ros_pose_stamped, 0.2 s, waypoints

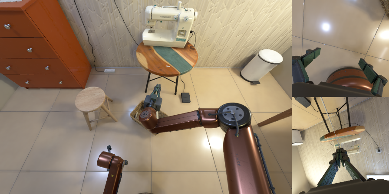R 877 -79 660, 94 -26 -23, 27 96 -1, 1. L 459 221 281, 0 0 -100, 0 -100 0, 138. Camera 402 0 1276, 54 0 -84, 0 -100 0
right_pose: {position: {x: 0.8775, y: -0.0794, z: 0.6600}, orientation: {x: 0.105, y: 0.776, z: -0.086, w: 0.616}}
right_gripper: {position: 0.0015}
left_pose: {position: {x: 0.4594, y: 0.2208, z: 0.2809}, orientation: {x: -1.000, y: 0.000, z: 0.001, w: 0.000}}
left_gripper: {position: 0.1380}

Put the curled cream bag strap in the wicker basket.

right_pose: {position: {x: 0.8973, y: -0.0396, z: 0.6100}, orientation: {x: 0.103, y: 0.783, z: -0.084, w: 0.607}}
right_gripper: {position: 0.0005}
left_pose: {position: {x: 0.4593, y: 0.2210, z: 0.2808}, orientation: {x: -1.000, y: 0.000, z: 0.000, w: 0.000}}
